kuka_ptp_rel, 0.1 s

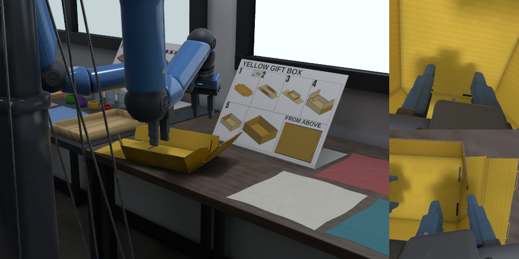R joints -12 -5 120 4 -99 -8, 437 -124 162, 25 13 -96, 36 -93 -3, 35. L joints -30 4 92 0 -96 -53, 412 27 55, 0 0 -100, -99 -12 0, 50. Torso joints 757. Base. Camera -770 -973 553, 77 56 -29, 59 -81 1

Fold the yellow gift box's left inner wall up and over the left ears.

R: PTP_REL {A1 -1.52, A2 0.56, A3 -0.62, A4 -0.31, A5 -0.71, A6 -2.74}
R: GRIP(39.4)
L: PTP_REL {A1 0.60, A2 0.24, A3 1.74, A4 0.25, A5 -2.57, A6 2.83}
